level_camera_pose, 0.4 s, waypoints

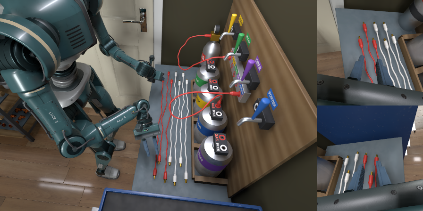R -15 733 328, 25 64 -72, -97 17 -18, 28. L 21 731 810, 43 74 52, 85 -14 -50, 28. Base. Camera 839, 1 78 63, 100 -2 0
R496683332525564428403517482028 L505683453543574552585486450028 B500500500

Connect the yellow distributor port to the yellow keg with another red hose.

R496696328521553418403500475028 L507695465530574561590499456028
